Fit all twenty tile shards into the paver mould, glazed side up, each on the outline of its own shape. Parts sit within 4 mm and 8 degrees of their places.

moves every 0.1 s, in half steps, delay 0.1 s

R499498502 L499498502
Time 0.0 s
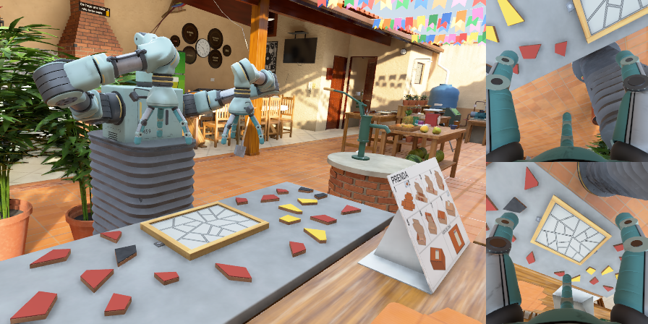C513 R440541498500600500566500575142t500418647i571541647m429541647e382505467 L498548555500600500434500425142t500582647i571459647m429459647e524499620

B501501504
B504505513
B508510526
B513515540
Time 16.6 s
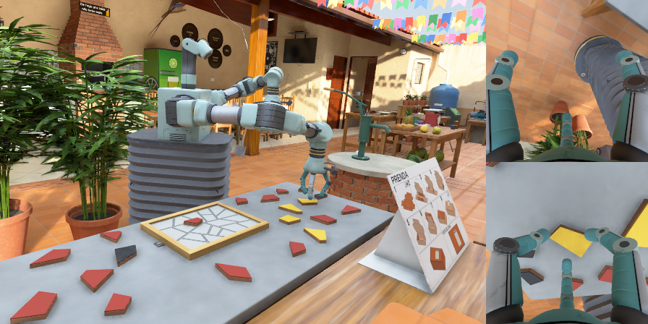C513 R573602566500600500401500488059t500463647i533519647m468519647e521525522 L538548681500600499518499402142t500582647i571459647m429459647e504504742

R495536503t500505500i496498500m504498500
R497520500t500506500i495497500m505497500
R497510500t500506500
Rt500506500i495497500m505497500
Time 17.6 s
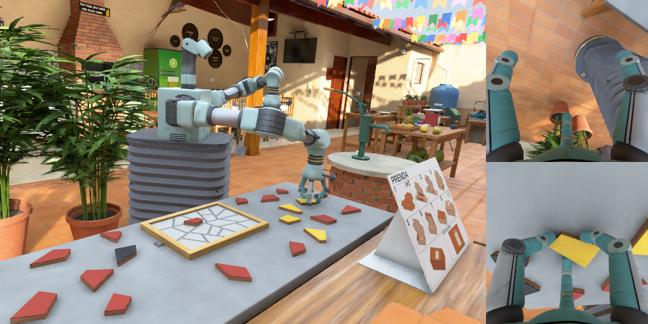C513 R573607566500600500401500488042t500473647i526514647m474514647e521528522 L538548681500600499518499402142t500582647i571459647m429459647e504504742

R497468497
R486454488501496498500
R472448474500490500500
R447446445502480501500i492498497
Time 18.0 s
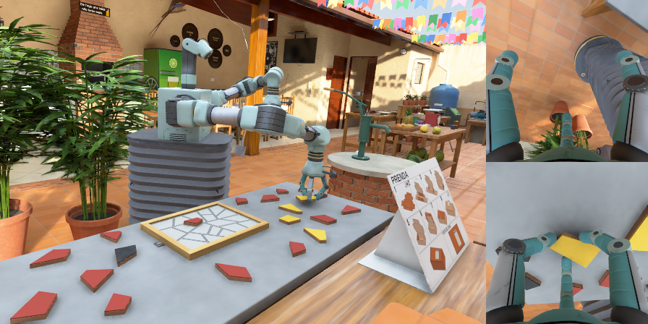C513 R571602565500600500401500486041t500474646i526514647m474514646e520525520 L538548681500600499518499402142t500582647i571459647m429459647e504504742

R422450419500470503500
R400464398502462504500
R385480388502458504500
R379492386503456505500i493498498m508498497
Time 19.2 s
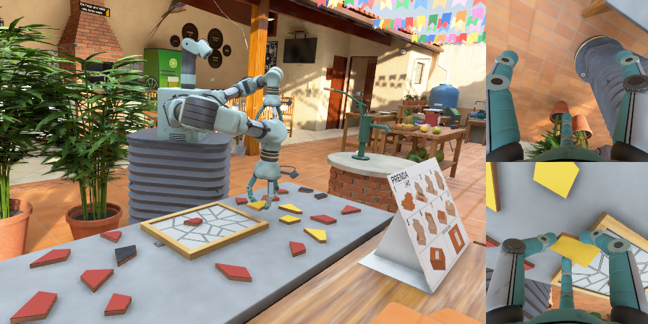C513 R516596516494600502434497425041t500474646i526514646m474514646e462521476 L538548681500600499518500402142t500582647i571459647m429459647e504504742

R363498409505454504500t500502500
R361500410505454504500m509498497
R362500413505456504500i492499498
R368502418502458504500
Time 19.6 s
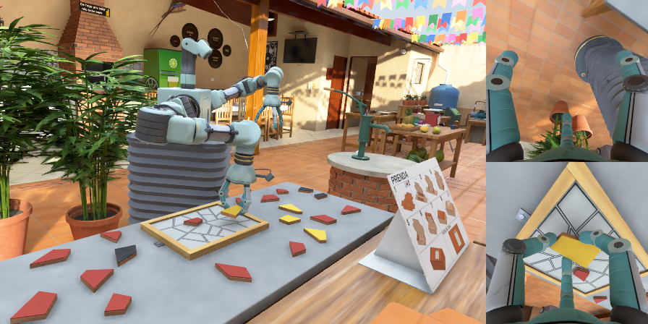C513 R494596501492600503455499411041t500474646i526514646m475514646e433532474 L538548681500600500518500402142t500582647i571459647m429459647e505504742

R381504427502462504500m508498498
R407506443502470504500
R434506460500478503500
R463504479
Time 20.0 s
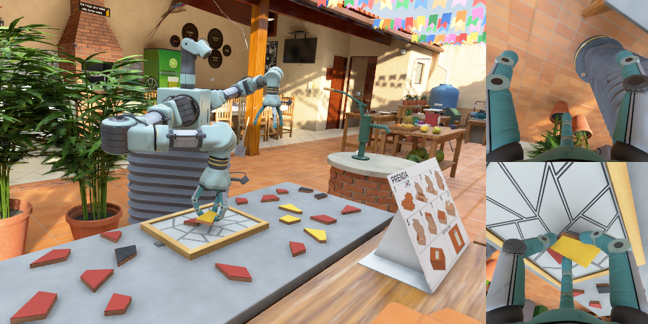C513 R477597491490600503472500404041t500474646i525515646m474515646e413538478 L538548681500600500518500402142t500582647i571459647m429459647e505504742

R482500490499494502500m509498497
hold
Rt500501499
Rm508499498
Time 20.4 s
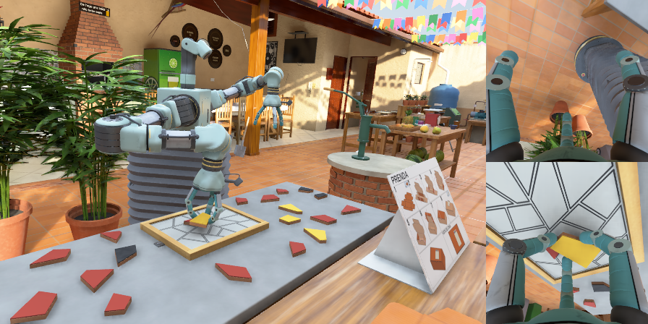C513 R475598490490599502474500403041t500474646i526515646m475515646e411538478 L538548681500600500518500402142t500582647i571459647m429459647e505504741

hold
Rt500501500
hold
R501496506m509498497
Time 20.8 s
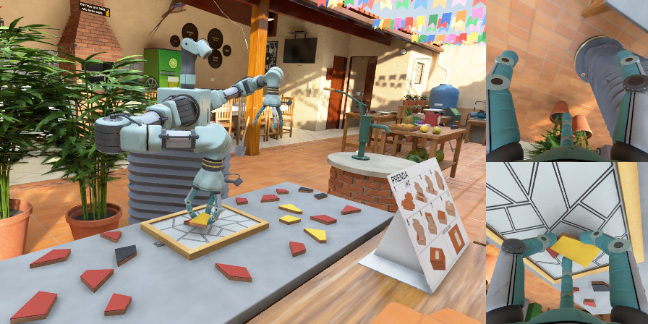C513 R475598490490599502474499403041t500474646i526515646m474515646e411538478 L538548681500600500518500402142t500582647i571459647m429459647e505504741

hold
hold
Rm508499498
hold
hold
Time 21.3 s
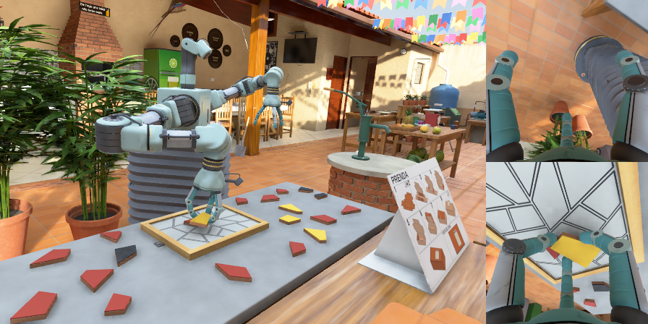C513 R475598490490599502474499403041t500474646i526515646m475515646e411538478 L538548681500600500518500402142t500582647i571459647m429459647e505504741

R503500505507504511500i493499498m507499498
R506502508510506519500t499500500i494499498
R508508506510506519500m506499498
R505512504i495499498
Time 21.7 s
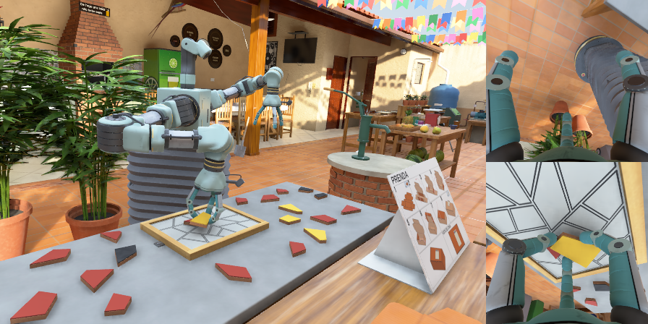C513 R476598491484599506472501404041t500474646i526515646m474515646e417536477 L538548681500600500518500402142t500582647i571459647m429459647e505504742

R500516503m505499498
R496516502i495499499
R496514502m505499499e503508500
R499510502i496500499m504499499
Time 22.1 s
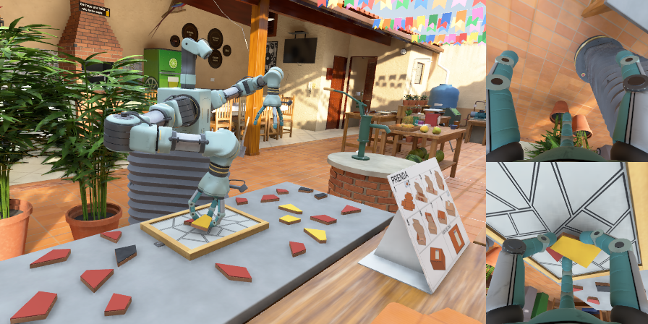C513 R476601491481598508471502404042t500474646i526515646m474515646e418536476 L538548681500600500518500402142t500582647i571459647m429459647e505504742

Ri499500500m501500500
Rt500499500i501500500m499500500
R499498502t500497500i502501500m498501500
Rt500496500i503502500m497502500
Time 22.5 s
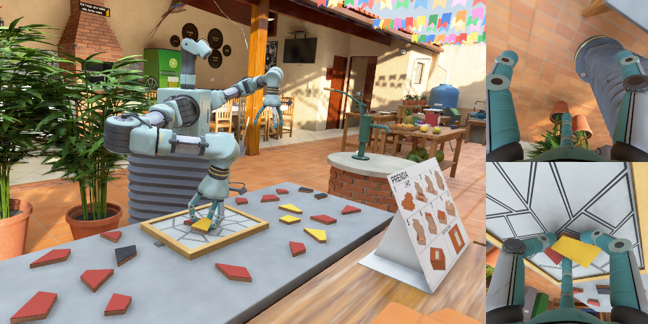C513 R476602491481598508471502404043t500473646i527515647m473515646e418537476 L538548681500600500518500402142t500582647i571459647m429459647e505505741

Rt500494500
Rt500495500
hold
R499496502
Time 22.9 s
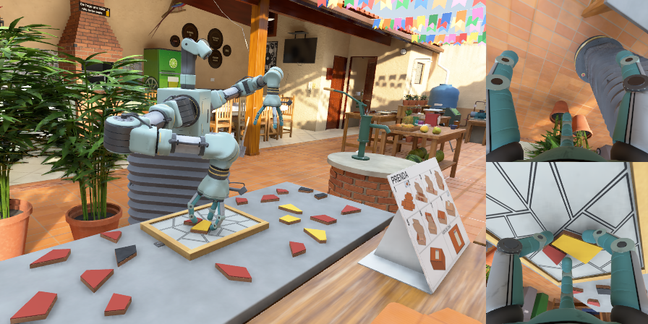C513 R476602491481598508471502404052t500467646i529517646m471517646e418537476 L538548681500600500518500402142t500582647i571459647m429459647e505505741

R499484502
R500472503
R511462509501492498500t500499500
R527460520504480495500t500495500i504502500m496502500
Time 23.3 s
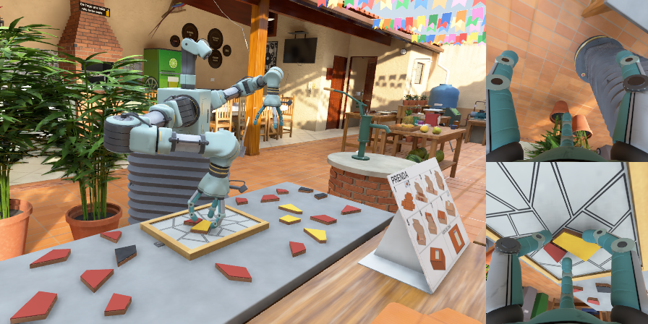C513 R476599491481598508472502404052t500466646i530517646m471517646e418536476 L538548681500600500518500402142t500582647i571459647m429459647e505505741

R561470543506454492500t500492500i506504500m493504500
R591482566511432491500
R614492588512414486500i504502500
R624496604513404485500
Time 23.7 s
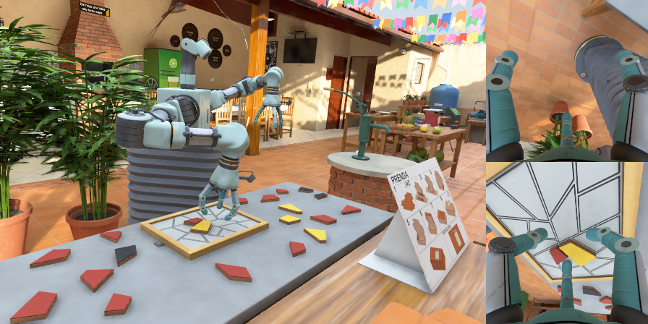C513 R489596500483598507504507400066t500459646i535521647m464521646e433531474 L538548681500600500518500402142t500582647i571459647m429459647e505505741

R624496617513400485500e670448509
R616496626510398485500e677452523
R608496632510396485500e677452538
R599498640509396486500
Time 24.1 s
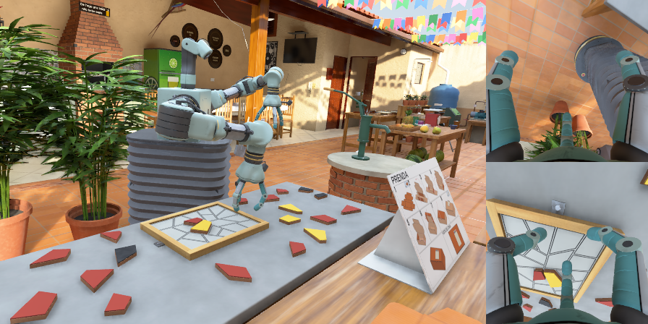C513 R509596519488599504557510419067t500458646i536521647m464521646e460523476 L538548681500600500518500402142t500582647i571459647m429459647e505504742

R588498647507396485500
R578498653506396487500
R565500659506396487500
R556502661505398488500
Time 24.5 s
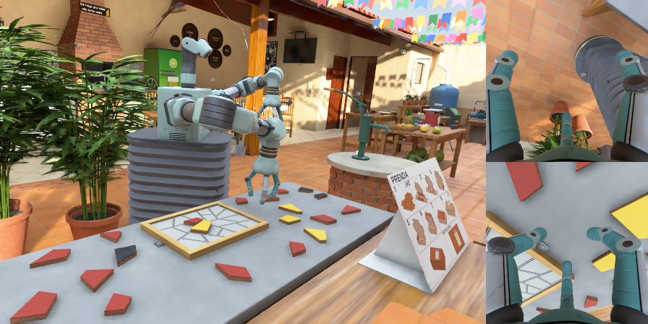C513 R524596543494600502594507465067t500458646i536521647m464521646e487519487 L538548681500600500518500402142t500582647i571459647m429459647e505504742

R542508655502404488500
R530510642501412490500
R519516612499432492500
R508518577499452494500
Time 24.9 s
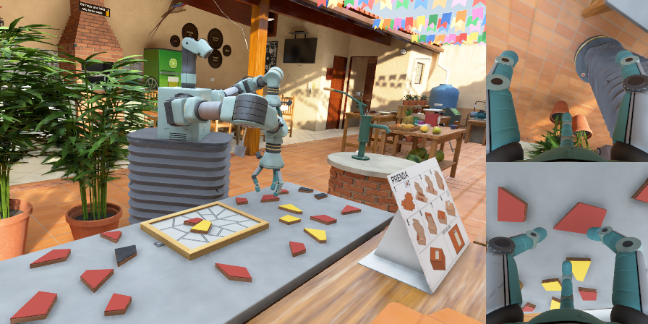C513 R530598566498600500599502515067t500458646i536521647m464521646e507517504 L538548681500600500518500402142t500582647i571459647m429459647e505504742

R504514542501474496500
R500506518501488498500
hold
hold
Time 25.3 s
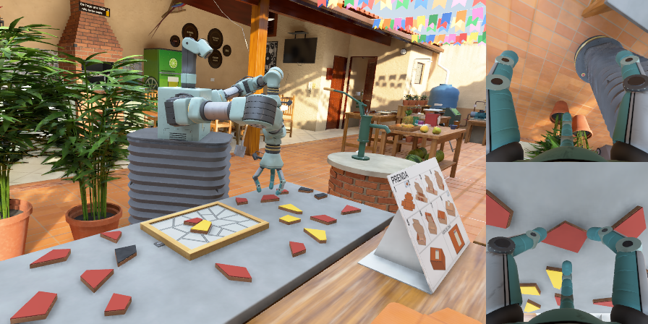C513 R531600572500600500596500527067t500458646i536521647m464521646e511518508 L538548681500600499518500402142t500582647i571459647m429459647e504504742

R498498499
hold
hold
R497498497
R497498495
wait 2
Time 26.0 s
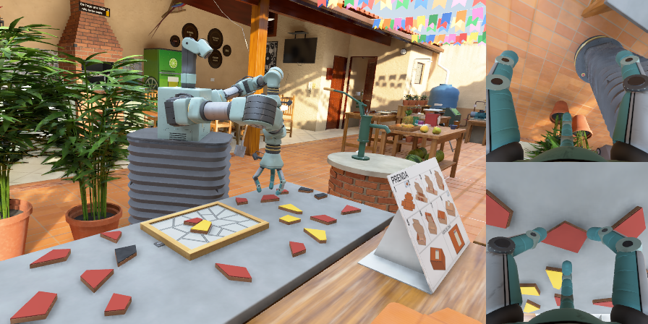C513 R531600571500600500596500527067t500458646i536521647m464521646e511518508 L538548681500600499518499402142t500582647i571459647m429459647e504504742

hold
hold
R499520502
R499538502
R499544502
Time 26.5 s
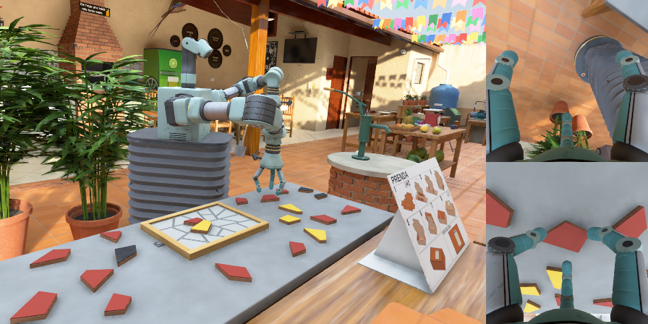C513 R531601571500600500596500527067t500458646i536521647m464521646e511520508 L538548681500600499518499402142t500582647i571459647m429459647e504504742

R500536500t500504500i496498500m503498500
Rm504498500
Rt500504500i496498500m504498500
Rt500504500i496498500m504498500
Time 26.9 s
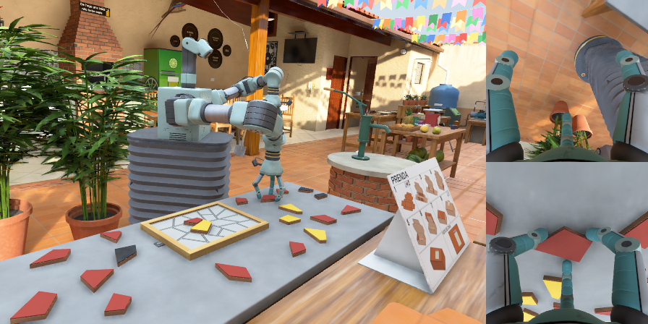C513 R531607572499600500596501527061t500461646i533519647m466520646e512523509 L538548681500600499518500402142t500582647i571459647m429459647e505504742

Rt500504500i496498500m504498500
Rt500504500i496498500m504497500
Rt500501500i498499499m502498499
Rt500504499i493496498m507496498
R497496500
R497484500t500506499i492496498m508496498
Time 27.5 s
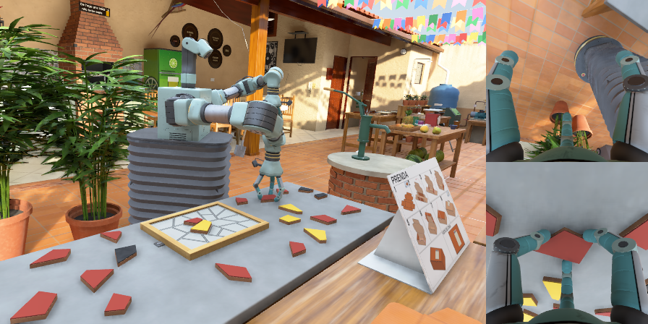C513 R531607572500600500596500527055t500464646i530517646m469518646e512523509 L538548681500600499518499402142t500582647i571459647m429459647e504504742

R497470497501502498500
R496456483501510498500
R492448462500522500500
R483448423499546502500
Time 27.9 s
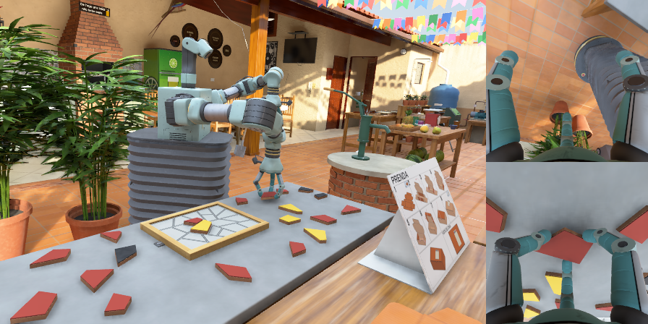C513 R531602570500600500598500522054t500465647i530517646m469518646e510520506 L538548681500600499518499402142t500582647i571459647m429459647e504504742

R474452387499570502500
R462466359499590502500
R449480346497600503500
R436492342497604503500
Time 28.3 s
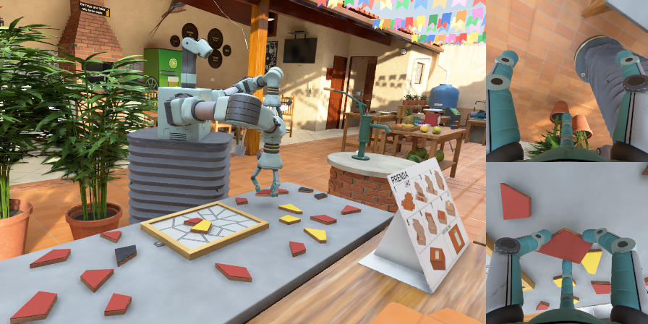C513 R526596550499600500598501479054t500465647i530517646m469518646e493518491 L538548681500600499518499402142t500582647i571459647m429459647e504504742

R424496345497606503500
R412496353497606503500
R401498360496606505500
R388498370495606503500
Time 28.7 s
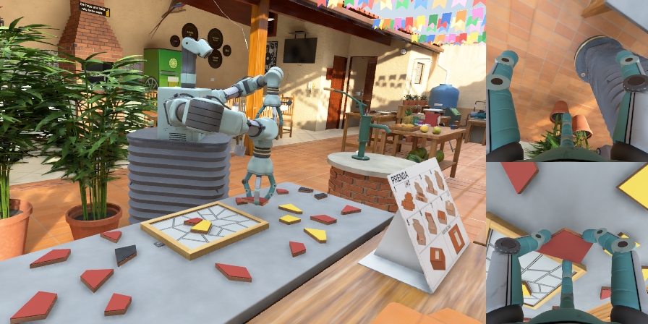C513 R513596525497600500569502427054t500465647i530517646m469518646e465523477 L538548681500600499518500402142t500582647i571459647m429459647e504504742

R377498379493606505500
R365498393495606503500e306556489
R358498402493606505500e307564506
R350498414492604504500i492498498m507495498e305572525
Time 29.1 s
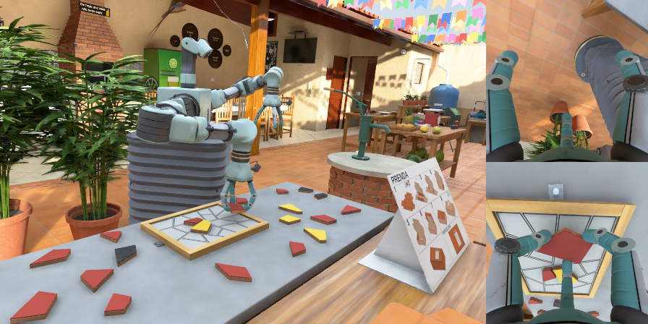C513 R492596506495600500515501401054t500465647i530517646m469518646e433531474 L538548681500600500518500402142t500582647i571459647m429459647e505504742

R346498426492604504500
R341500438492606504500
R337500445492604504500e324540577
R344502456492600504500e340530585
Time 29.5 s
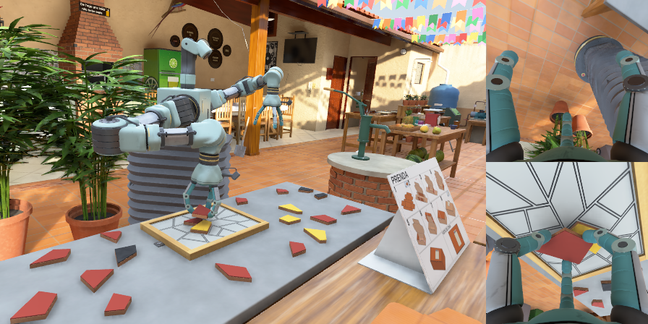C513 R467596495493600500457497410054t500465647i530518646m468518646e401541483 L538548681500600500518500402142t500582647i571459647m429459647e505504742

R356502466492588504500e362524588
R389506477493568502500
R421506486495548503500
R457504493496528502500
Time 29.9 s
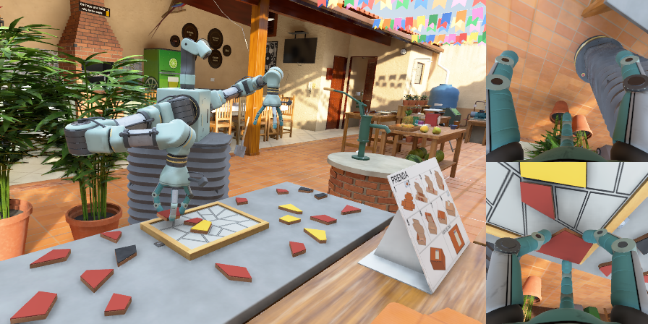C513 R447597490492600499424494436054t500465647i530518646m468518646e382544496 L537548681500600500518500402142t500582647i571459647m429459647e505505741

Rm508497498
R493500499499504502500
R497498500
hold
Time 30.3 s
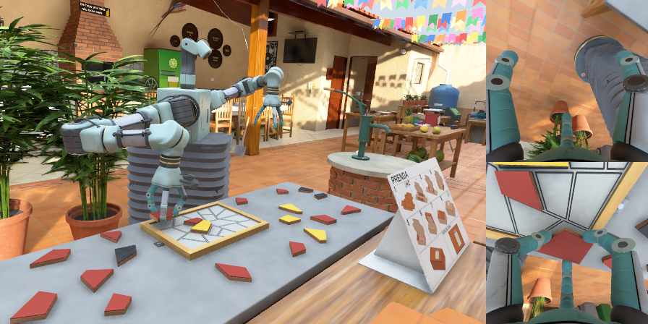C513 R444598490491600499420492441054t500465647i530518646m469518646e380544498 L538548681500600500518500402142t500582647i571459647m429459647e505505741

hold
hold
hold
R499496504
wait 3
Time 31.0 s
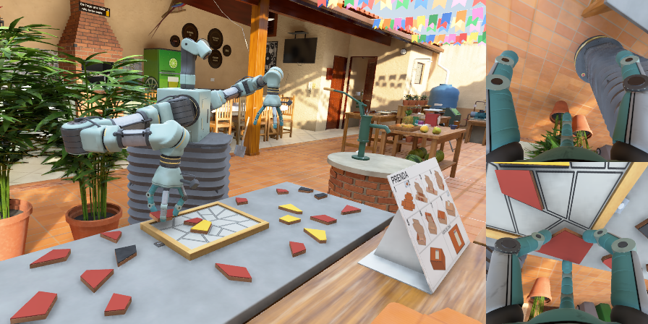C513 R444598490491600499420492440054t500465647i530518646m469518646e380544497 L538548681500600500518500402142t500582647i571459647m429459647e505505741

hold
R500506500501498498500t500504499i494497499m507497499
R500514500503496497500i495498499
R500522500t500503499m506497499e497502503
R500524500m506497499e500498500
R499522502i495498499e501494498
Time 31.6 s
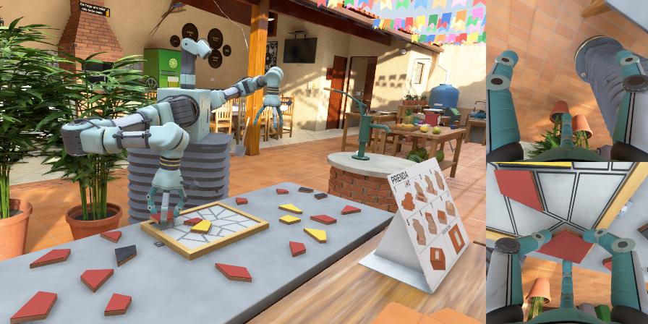C513 R445600490492600500421494439055t500465646i530518646m469519647e380545498 L538548681500600500518500402142t500582647i571459647m429459647e505504741

R499516502t500502499i497499499m504498499e503490497
Rt500501500i499500500m501499500
R497502500500500500500t500499500i501500500m499500500
Rt500498500i502501500m498501500
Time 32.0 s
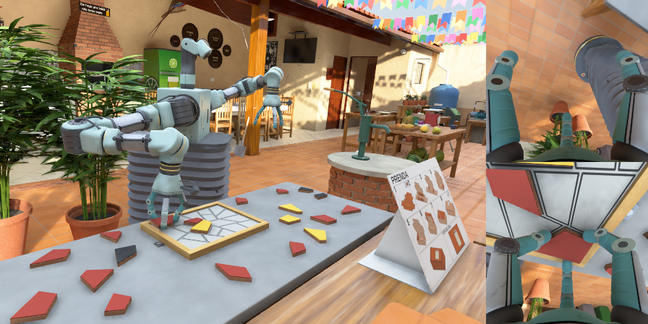C513 R445603490492600500421494439056t500465646i531518647m468519647e380543498 L538548681500600500518500402142t500582647i571459647m429459647e505504741

Rt500497500i503502500m497502500
Rt500497500m497502500
R499498502m497502500
Rm497502500
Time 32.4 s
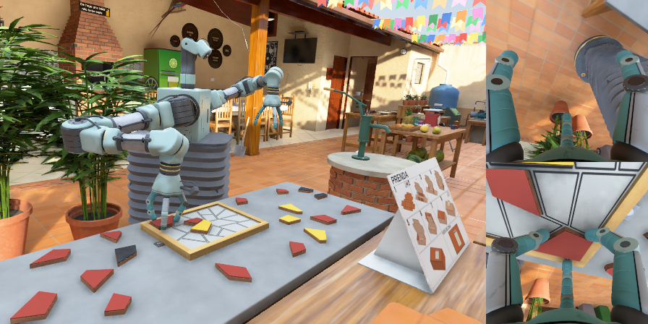C513 R445603490492600500421494439063t500461646i534520647m465520647e380543498 L538548681500600500518500402142t500582647i571459647m429459647e505504741

R499496502
R499486502m499501500
R497472500t500499500i501500500m501499500
R487460494500506500500
R473454485498516499500t500504500i496498500m503498500
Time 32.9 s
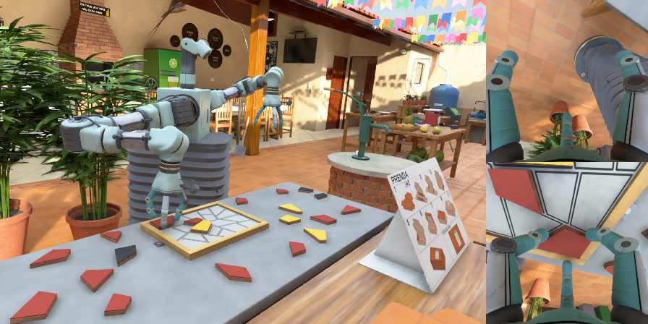C513 R444600490492600500421494439064t500461646i534520647m465521647e379541498 L538548681500600500518500402142t500582647i571459647m429459647e505504741

R443464468498534496500m509495500e453496544
R416480454497550495500t500505500i496497500m505497500e436510567
R393494441496564492500t500505500i496497500m504497500
R384502439496568492500t500505500i496497500m503498500
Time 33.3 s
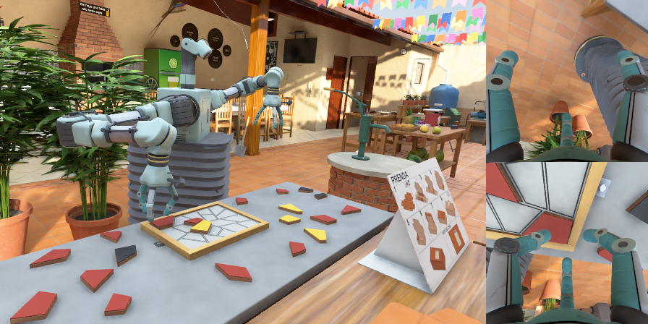C513 R433596483495600500409495459053t500466646i530517647m470517647e370542507 L538548681500600500518500402142t500582647i571459647m429459647e505504741

R399506447498558493500t500502499i497498499m504498499e446444562
R424506460498544496500t500503500i495498499m506497499e465376533 Le501500498
R446504471498534496500t500501500i498499500m501499500e489332509
R457504477498530496500t500503499i496498499m503498499e507340501
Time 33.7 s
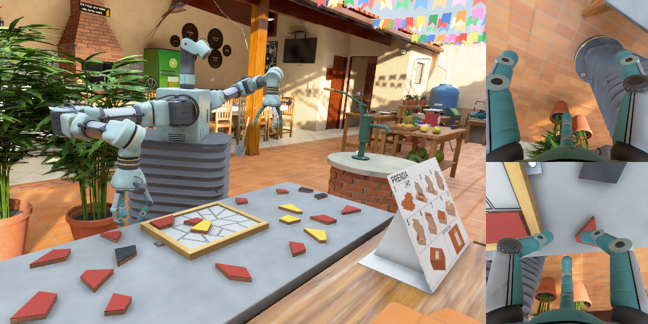C513 R419597476498600501401498487043t500470646i525515646m475515646e363528514 L538548681500600500518500402142t500582647i571459647m429459647e505504741

R458506478498528496500t500500501i501501501m499501501e512380502
R460512477498524496500e509428502
R466514482498518496500t500499501i502501501e506464502
hold
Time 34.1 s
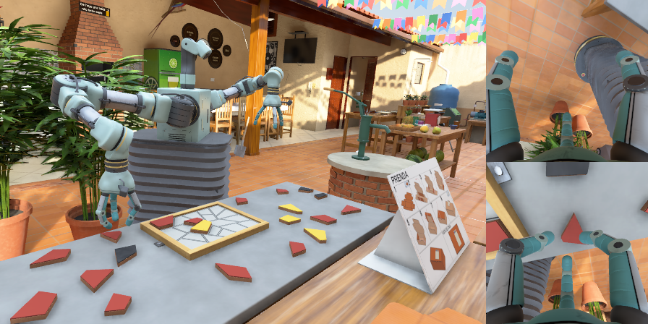C513 R413599472500600500400500501044t500470647i526515647m474515647e365512515 L538548681500600500518500402142t500582647i571459647m429459647e505504741

hold
R496498499500502500500
hold
hold
R499520502
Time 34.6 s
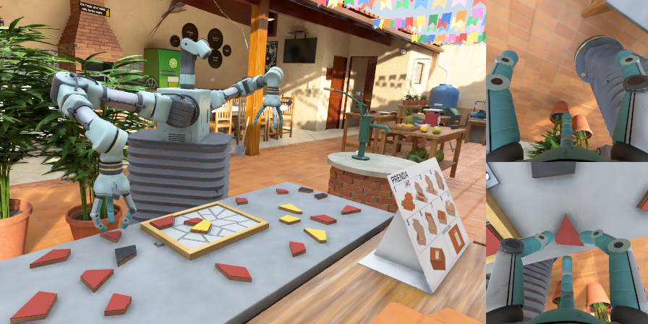C513 R412600471500600500400500504044t500470647i526515647m474515647e365511515 L538548681500600500518500402142t500582647i571459647m429459647e505504741

R500538500
R500544500
R500536500t500505500i496498500m504497500e505514488
R499520502i495497500m505497500e504506493
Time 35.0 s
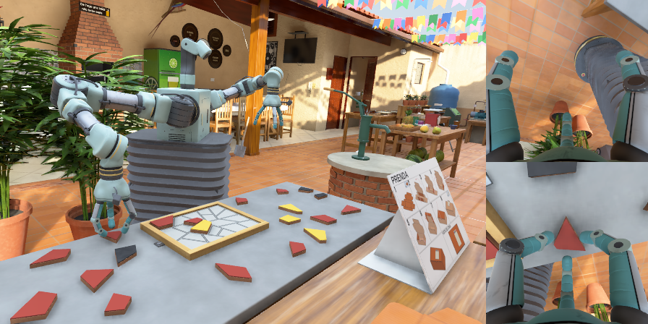C513 R412605471500600500400500504044t500470647i526515647m474515647e366515513 L538548681500600500518500402142t500582647i571459647m429459647e505504741

Rt500505500e505498494
Rt500505500i495497500m505497500
Rt500505500i498499500m505497500
Rt500502499i497498499m503498499
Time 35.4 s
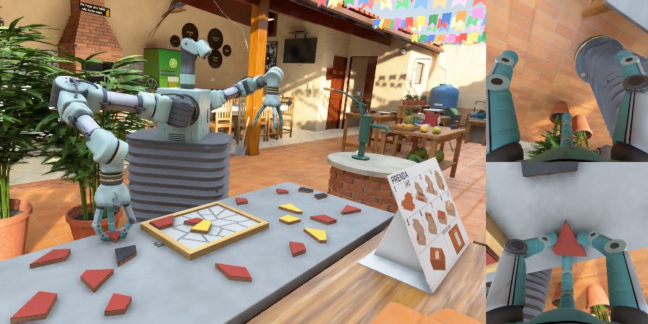C513 R412607471500600500400500504034t500475647i522512647m478513647e366514512 L538548681500600500518500402142t500582647i571459647m429459647e505504741

Rt500505497i492496496m507496496
R497500500
R497496500t500506498
R499484502
R502468501499502502500
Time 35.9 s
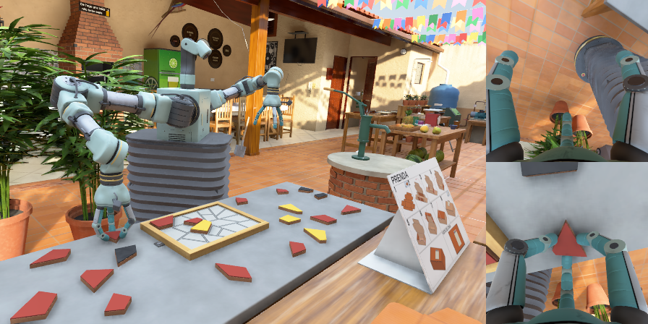C513 R412607471500600500400500504032t500476646i521512646m479512646e366514513 L538548681500600500518500402142t500582647i571459647m429459647e505504741

R510456501499514502500t500505498
R523450501497530500500
R551448501498558499500
R577452502497586497500e517510473
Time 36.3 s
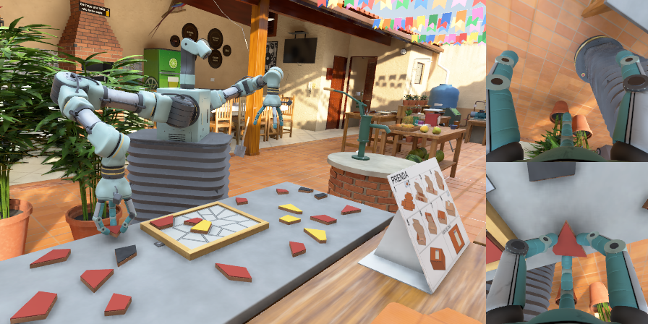C513 R414601471500600499401500513032t500476646i521512646m479512646e367510512 L538548681500600500518500402142t500582647i571459647m429459647e505504741

R600464502498612496500e531528453
R611480504498626496500e539548441
R615492502498632496500e548556433
R617496504497634495500e559562429
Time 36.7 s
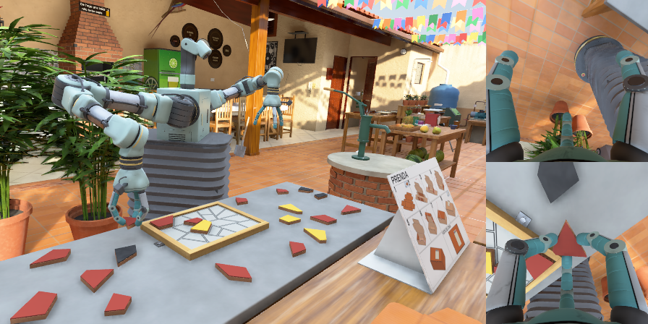C513 R430596472501600498426502567032t500476646i521512646m479512646e373516504 L538548681500600500518500402142t500582647i571459647m429459647e505504741

R618498502498636493500e567564429
R618496505498636493500e575562429
R617496504499636492500e585560430
R617498504499636492500e594556435
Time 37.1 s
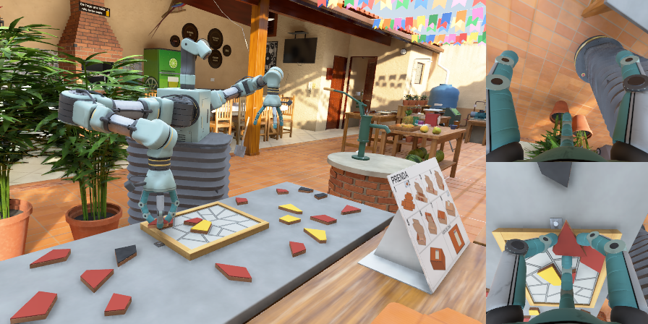C513 R450596472502600496492504600032t500476646i521512646m479512646e384527492 L538548681500600500518500402142t500582647i571459647m429459647e505505741

R618498502499636492500e599550437
R617498504501634490500e601546444
R611502504501626490500
R598502504501614490500
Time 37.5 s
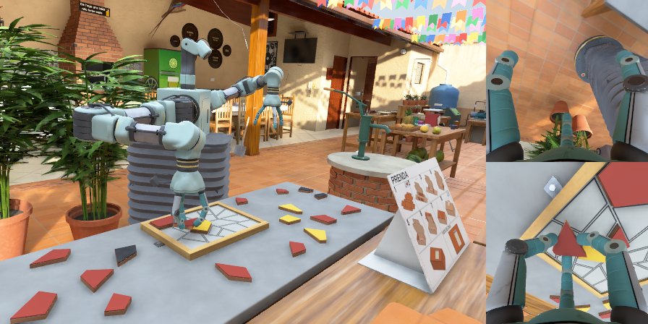C513 R469596472503600494562503578032t500476646i521512646m479512646e400534483 L538548681500600500518500402142t500582647i571459647m429459647e505504741

R576504503499590492500i494495497m508497497
R553506502499564494500
R527504502498536496500
hold
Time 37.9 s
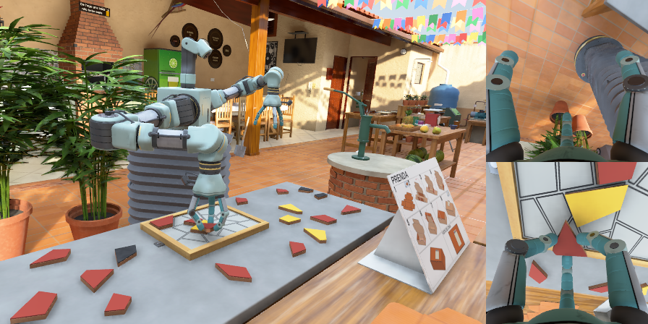C513 R482597472503600493592500540032t500476646i522512646m480513646e410536479 L538548681500600500518500402142t500582647i571459647m429459647e505504742

R502498501
hold
Ri492496497m506496498
hold
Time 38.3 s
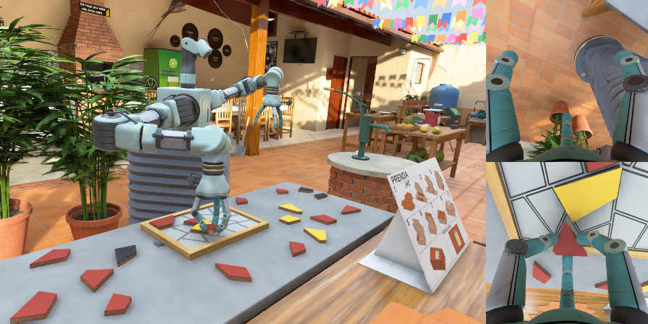C513 R482598472504600492593500536032t500476646i522512646m480513646e410536479 L538548681500600500518500402142t500582647i571459647m429459647e505504742

R499500502501502498500i493497498m505497498
R499508502503506500500t500504498i494497498
R497516503i495497498
R497522503t500503499m505497498
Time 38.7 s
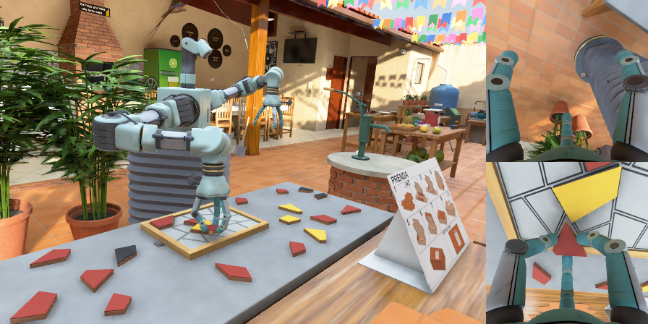C513 R483599472504600493594499534033t500476646i521512646m479512646e410536479 L538548681500600500518500402142t500582647i571459647m429459647e505504742

R497520503501502498500
R499516502i495498498
R499510502t500502499i498499499m502499499
Rt500501500i500501500m500501500
